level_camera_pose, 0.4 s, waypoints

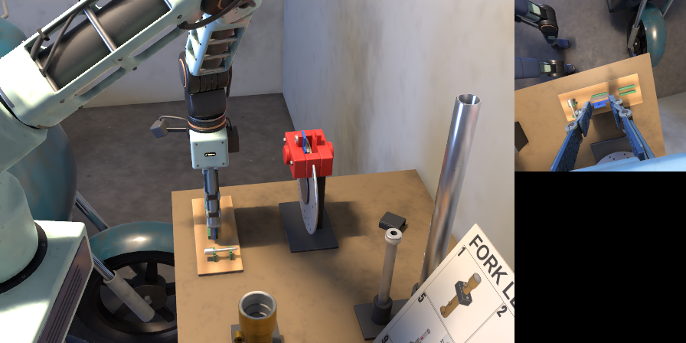R -89 743 885, 0 100 -1, -13 1 99, 40. Base. Camera 810, -1 60 80, 100 1 0
R478686471500600499487501599040 B500500500

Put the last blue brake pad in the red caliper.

R478686471500600499486501599001
